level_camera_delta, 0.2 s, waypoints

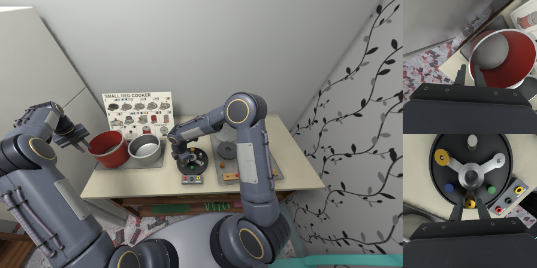R -102 649 387, 0 100 0, 62 0 -79, 33. L -573 539 398, 0 100 -1, 67 0 74, 18. Base. Head -14 47. Camera 1504, 0 74 68, 100 0 0

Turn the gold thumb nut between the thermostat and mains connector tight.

R500501500500464500500 B500500500
